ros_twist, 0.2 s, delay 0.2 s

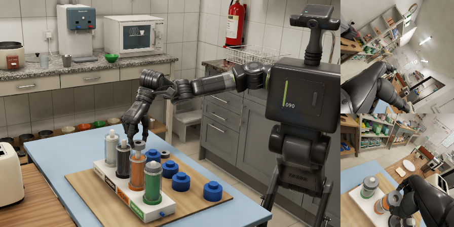R 607 -410 1051, 1 10 -99, 99 -13 0, 28, tips 15 16 124, 15 74 125, 7 45 62, -10 43 56, -22 42 51. L 518 219 1236, 31 -94 16, -94 -32 -5, 96, tips 15 12 123, 21 -106 124, 4 -106 125, -13 -107 122, -28 -104 102. Base. Camera 1593 293 1610, -81 -47 -35, -52 85 4

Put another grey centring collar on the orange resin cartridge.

right_twist: {linear: {x: 0.000, y: 0.001, z: -0.014}, angular: {x: 0.00, y: 0.00, z: 0.00}}
right_gripper: {position: 0.013}
right_thumb: {thumb_x: 0.000, thumb_y: 0.000, thumb_z: 0.000}
right_index: {index_x: 0.000, index_y: 0.000, index_z: 0.000}
right_middle: {middle_x: 0.000, middle_y: 0.000, middle_z: 0.000}
right_ring: {ring_x: 0.000, ring_y: 0.000, ring_z: 0.000}
right_little: {little_x: 0.000, little_y: 0.000, little_z: 0.000}
left_twist: {linear: {x: 0.000, y: 0.000, z: 0.000}, angular: {x: 0.00, y: 0.00, z: 0.00}}
left_gripper: {position: 0.096}
left_thumb: {thumb_x: 0.000, thumb_y: 0.000, thumb_z: 0.000}
left_index: {index_x: 0.000, index_y: 0.000, index_z: 0.000}
left_middle: {middle_x: 0.000, middle_y: 0.000, middle_z: 0.000}
left_ring: {ring_x: 0.000, ring_y: 0.000, ring_z: 0.000}
left_little: {little_x: 0.000, little_y: 0.000, little_z: 0.000}
cmd_vel: {linear: {x: 0.000, y: 0.000}, angular: {z: 0.00}}
